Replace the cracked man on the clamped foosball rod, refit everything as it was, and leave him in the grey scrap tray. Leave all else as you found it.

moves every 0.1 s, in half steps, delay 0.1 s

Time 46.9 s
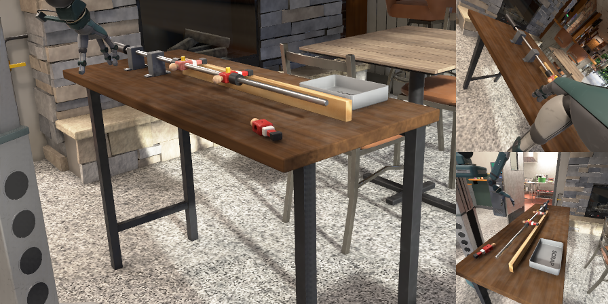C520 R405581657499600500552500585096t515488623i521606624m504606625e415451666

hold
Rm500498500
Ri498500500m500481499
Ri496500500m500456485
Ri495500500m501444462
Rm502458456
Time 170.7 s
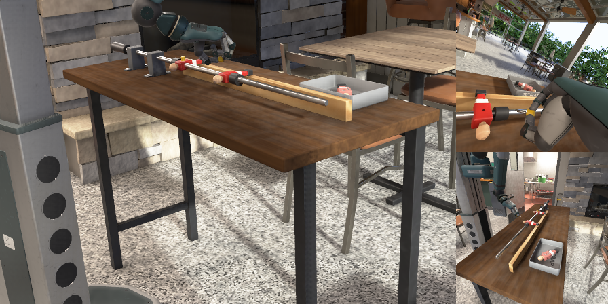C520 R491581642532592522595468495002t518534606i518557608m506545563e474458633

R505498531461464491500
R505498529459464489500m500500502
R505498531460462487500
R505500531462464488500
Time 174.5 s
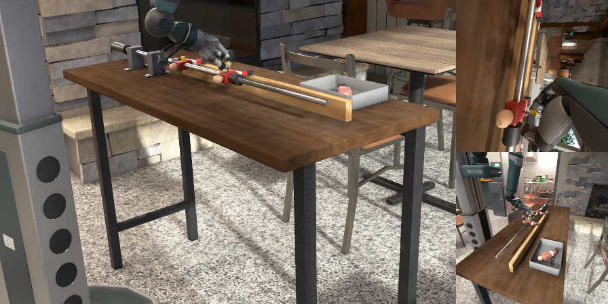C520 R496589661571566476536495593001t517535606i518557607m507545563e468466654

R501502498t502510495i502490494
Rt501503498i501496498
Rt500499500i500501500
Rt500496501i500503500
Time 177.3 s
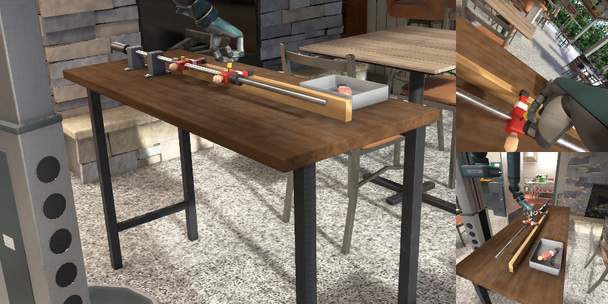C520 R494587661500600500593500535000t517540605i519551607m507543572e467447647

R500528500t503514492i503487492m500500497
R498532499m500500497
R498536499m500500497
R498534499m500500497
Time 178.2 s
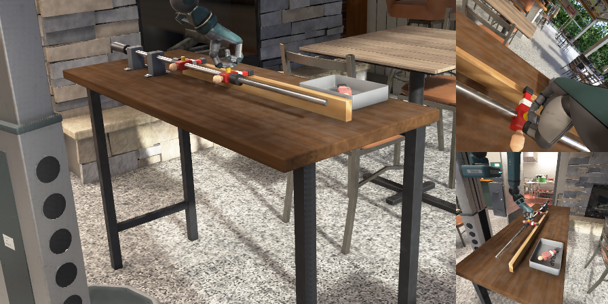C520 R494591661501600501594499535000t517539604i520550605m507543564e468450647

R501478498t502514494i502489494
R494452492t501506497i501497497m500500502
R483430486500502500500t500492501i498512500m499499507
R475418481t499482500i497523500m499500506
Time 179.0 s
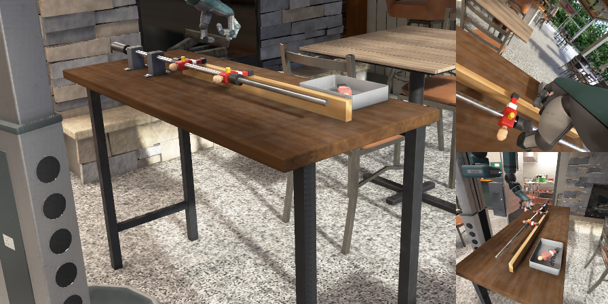C520 R488567657501600500594499534022t516521607i517573607m506544571e457425641

R488462492m500500503
R495480496
hold
hold
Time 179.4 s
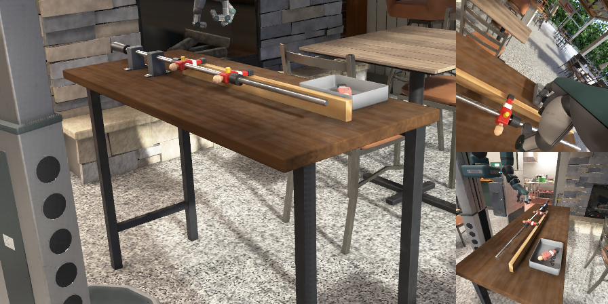C520 R486561655500600500594500533024t517519606i517574607m506544574e453420640

R500500500
hold
hold
hold
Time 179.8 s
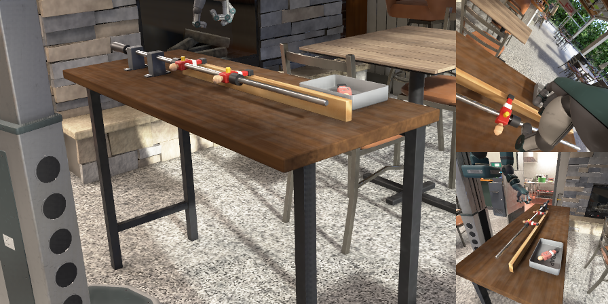C520 R486561655500600500594500533024t517519606i517574607m506544574e453420640

hold
hold
hold
hold
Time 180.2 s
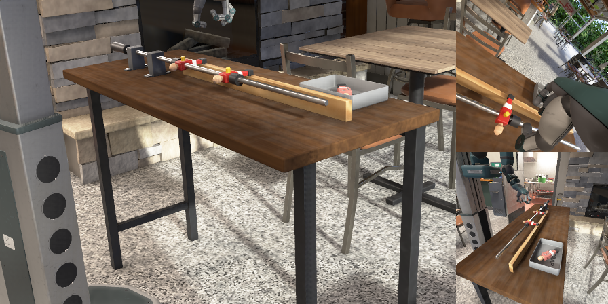C520 R486561655500600500594500533024t517519606i517574607m506544574e453420640

done
